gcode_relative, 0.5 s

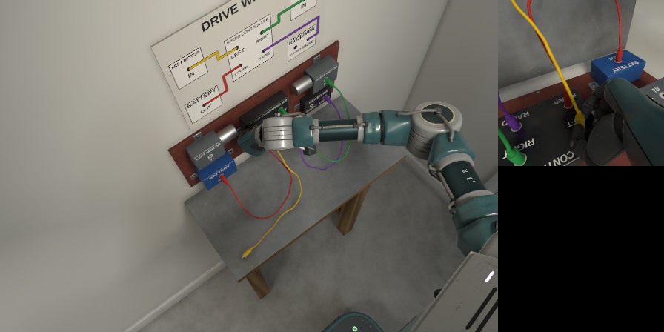R 688 -141 207, 76 -46 -45, -1 70 -72, 2, tips 19 34 106, 18 57 108, 6 45 63, -10 43 57, -22 42 51. Base. Camera 180 146 1112, 42 -19 -89, -60 -79 -12

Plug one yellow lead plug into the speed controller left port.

G91 G1 X5.7 Y0.0 Z1.4 A-0.1 B1.3 C-0.5 S0.0
M100 (thumb) 2.1 14.2 -10.4
M100 (index) 3.8 -12.6 -10.5
M100 (middle) 0.0 0.0 1.0
